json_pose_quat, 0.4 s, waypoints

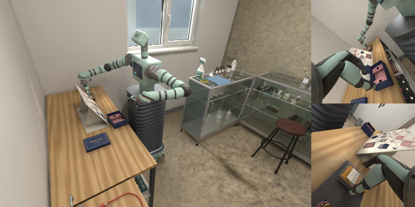R 490 -346 68, 0 0 -100, 1 100 0, 77, tips 13 -5 105, 18 83 106, 4 86 105. L 277 308 232, 11 -32 -94, -31 89 -34, 33, tips 12 0 104, 16 -27 85, 1 -64 103. Base. Camera 698 1247 864, -48 -71 -51, -84 54 5
{"right": {"position": [0.490, -0.346, 0.068], "rotation": [0.000, 0.005, 1.000, 0.000], "gripper": 0.077, "thumb": [0.013, -0.005, 0.105], "index": [0.018, 0.083, 0.106], "middle": [0.004, 0.086, 0.105]}, "left": {"position": [0.277, 0.308, 0.232], "rotation": [0.029, -0.165, 0.971, -0.171], "gripper": 0.033, "thumb": [0.012, 0.000, 0.104], "index": [0.016, -0.027, 0.085], "middle": [0.001, -0.064, 0.103]}, "base": [0.000, 0.000, 0.000]}

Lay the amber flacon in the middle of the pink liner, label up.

{"right": {"position": [0.491, -0.346, 0.043], "rotation": [0.001, 0.005, 1.000, -0.001], "gripper": 0.076, "thumb": [0.013, -0.004, 0.105], "index": [0.018, 0.085, 0.105], "middle": [0.004, 0.085, 0.105]}, "left": {"thumb": [0.013, 0.000, 0.105], "middle": [0.001, -0.063, 0.103]}}
